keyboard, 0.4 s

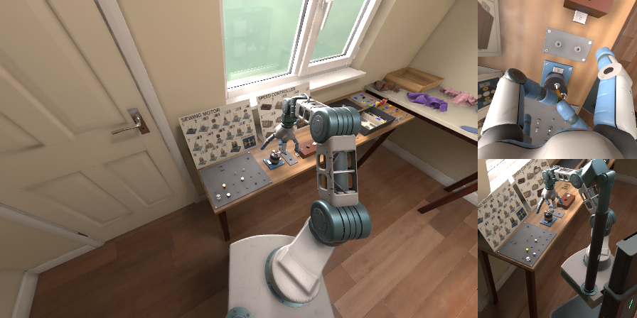R 230 645 614, -1 100 -3, -7 -3 -100, 5, tips 0 -12 128, 97 0 156, 0 12 128, -98 0 156. Base. Head -1 50. Camera 1495, 0 77 64, 100 0 0

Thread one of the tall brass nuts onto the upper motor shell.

> f2 x5 middle 0 -1 -1
